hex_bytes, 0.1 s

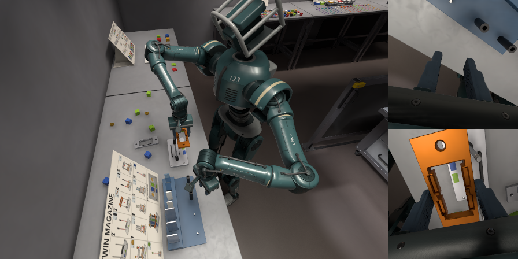R -73 734 627, 0 100 0, -98 0 -19, 58. L 34 743 345, 0 100 0, -52 0 85, 32. Base. Camera 919, -1 74 67, 100 1 0

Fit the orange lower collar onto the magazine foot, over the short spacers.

7E48298048008008008DF800800800800800800B58800800800
